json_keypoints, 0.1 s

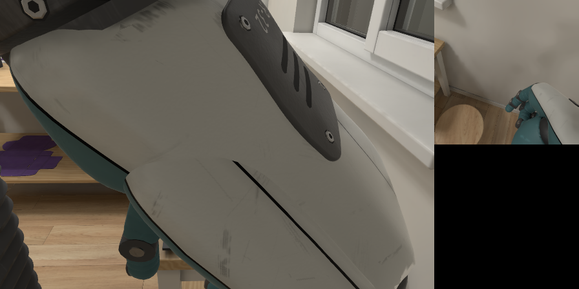R 556 -436 338, -17 23 -96, 95 -23 -23, 45, tips 15 5 125, 16 86 126, 6 44 73, -10 40 65, -21 39 59. Base. Camera 536 -547 473, 11 88 -46, 99 -11 2
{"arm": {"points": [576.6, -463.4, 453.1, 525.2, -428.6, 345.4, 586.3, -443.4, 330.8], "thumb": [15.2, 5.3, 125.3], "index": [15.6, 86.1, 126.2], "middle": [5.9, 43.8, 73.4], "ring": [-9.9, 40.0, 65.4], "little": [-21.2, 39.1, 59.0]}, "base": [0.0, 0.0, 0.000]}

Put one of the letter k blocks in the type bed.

{"arm": {"points": [600.9, -457.0, 400.7, 547.9, -401.3, 304.2, 597.0, -420.9, 282.8], "thumb": [15.2, 7.4, 124.7], "index": [15.6, 85.7, 125.6], "middle": [5.9, 43.7, 73.3], "ring": [-9.9, 40.1, 65.2], "little": [-20.9, 39.0, 59.0]}}
